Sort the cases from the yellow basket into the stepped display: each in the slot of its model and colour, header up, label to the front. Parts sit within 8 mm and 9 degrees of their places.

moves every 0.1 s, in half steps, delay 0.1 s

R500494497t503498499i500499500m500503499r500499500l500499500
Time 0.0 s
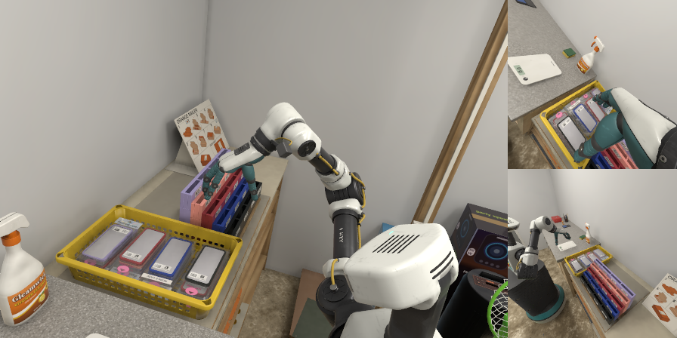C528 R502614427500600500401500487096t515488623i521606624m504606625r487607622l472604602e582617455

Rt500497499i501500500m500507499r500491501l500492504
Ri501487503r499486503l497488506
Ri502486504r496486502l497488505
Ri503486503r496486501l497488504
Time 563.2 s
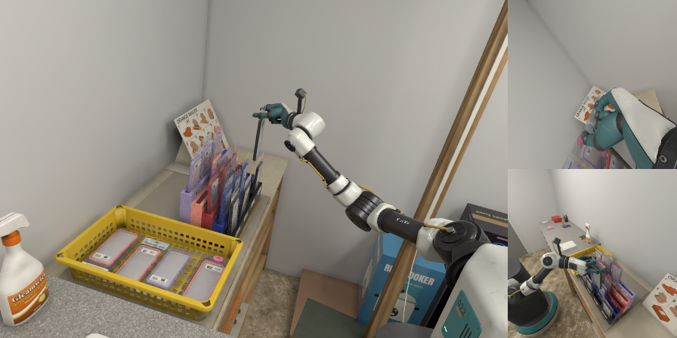C528 R518593538408525529527489596040t514519624i521542563m503606625r490538559l479538554e606636463

R499542493504502504500
R499558493505502506500
R498576491507502505500
R499582490507502505500
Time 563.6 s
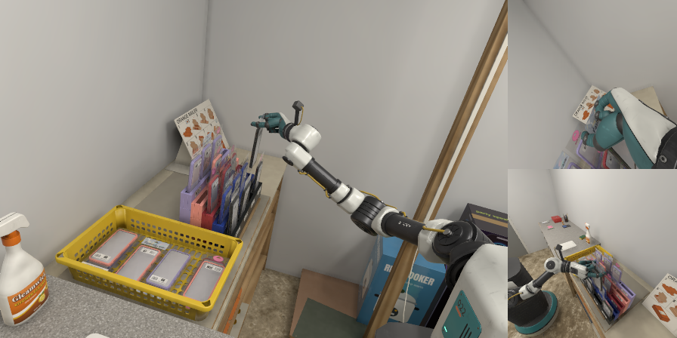C528 R517603537407522531529488595040t514519624i521542563m503606625r490538559l479538554e611640463

R499580490507500502500
R501574489507500499500
R499568487
R499564490504500499500
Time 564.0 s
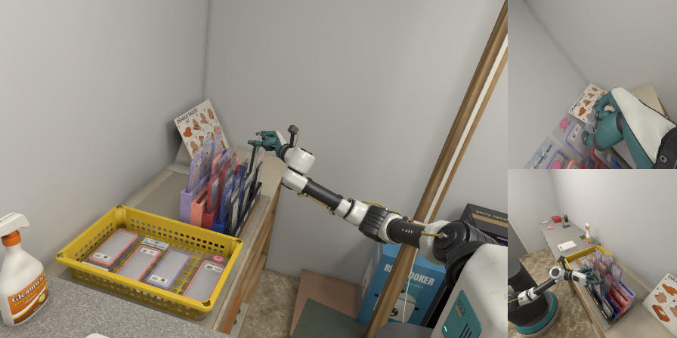C528 R517620536408520533530484594040t514519624i521542563m503606625r490538559l479538554e618646461

R499558490504498499500
R500550492
R502534493501500499500
R502518496
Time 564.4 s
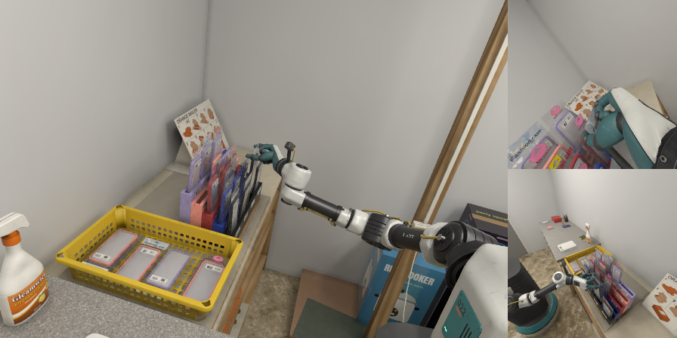C528 R517632534407520532529482594040t514519624i521542563m503606626r490538559l479538554e620651459

R500506497
hold
hold
hold
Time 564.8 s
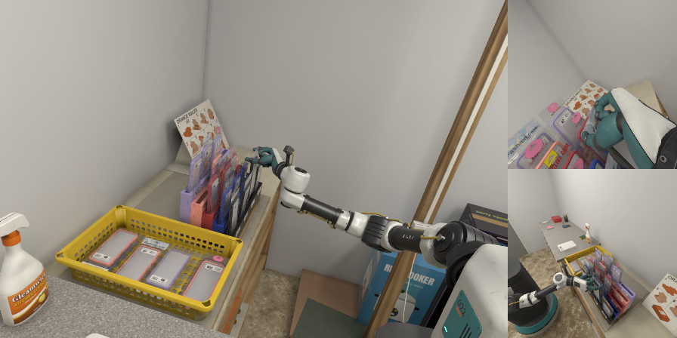C528 R516634534408520533529481594040t514519624i521542563m503606625r490538559l479538554e620652458

R502496496503500500500
R503496495507500499500
R503500495507500499500
R502502496
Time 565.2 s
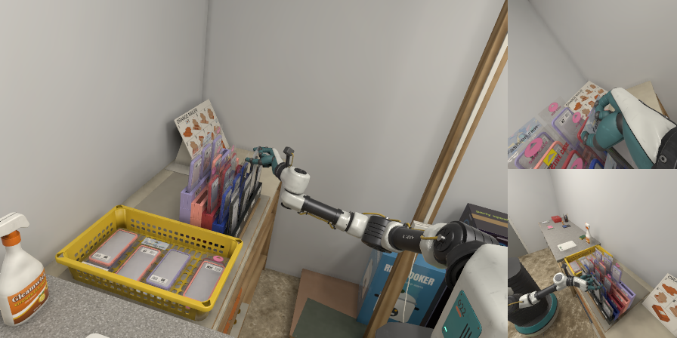C528 R517634534408519533529479593040t514519624i521542563m503606626r490538559l479538554e620652458

R500506497
R500508497
R502506496
R503506495
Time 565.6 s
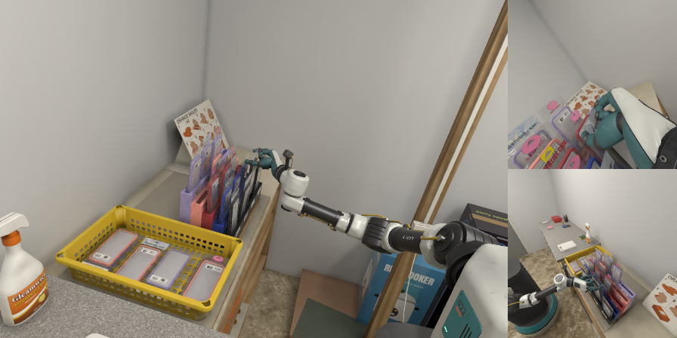C528 R516636534408519534529478593040t514519624i521542563m503606625r490538559l479538554e621653457

R500504492
R500502494499500501500
R503502500496500501500
R504502504494500503500
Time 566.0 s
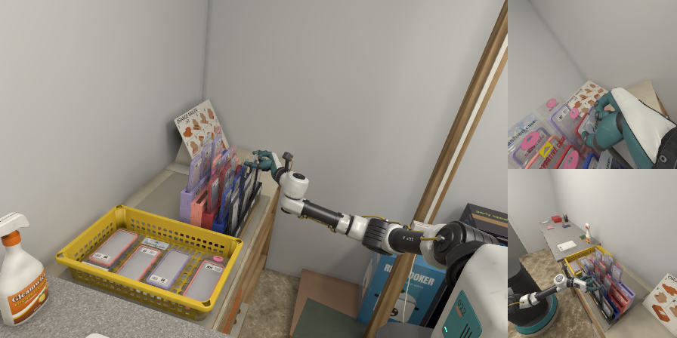C528 R516638533408519533529479593040t514519624i521542563m503606625r490538559l479538554e621654457

R504504507494500503500
R504502507494500503500
R504502507494500500500
R504500507494500500500
